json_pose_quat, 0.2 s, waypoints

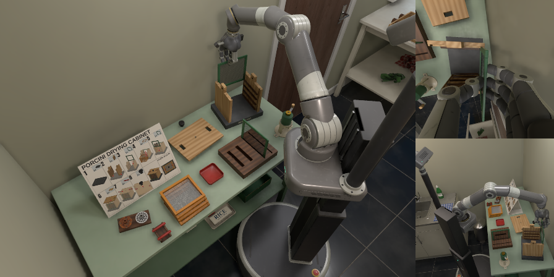R 444 -610 342, 7 -9 -99, 54 -83 12, 0, tips 0 -11 175, 30 10 178, 0 11 177, -30 11 177. Base. Camera 371 781 1357, 9 -63 -77, -99 -13 -1
{"arm": {"position": [0.444, -0.610, 0.342], "rotation": [0.055, 0.957, 0.284, 0.021], "gripper": 0.000, "thumb": [0.000, -0.011, 0.175], "index": [0.030, 0.010, 0.178], "middle": [0.000, 0.011, 0.177], "ring": [-0.030, 0.011, 0.177]}, "base": [0.000, 0.000, 0.000]}

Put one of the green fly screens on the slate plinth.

{"arm": {"position": [0.444, -0.610, 0.302], "rotation": [0.054, 0.957, 0.284, 0.021], "thumb": [0.000, 0.022, 0.155], "index": [0.030, -0.009, 0.169], "middle": [0.000, -0.006, 0.169], "ring": [-0.030, -0.008, 0.168]}, "base": [0.000, 0.000, -0.001]}
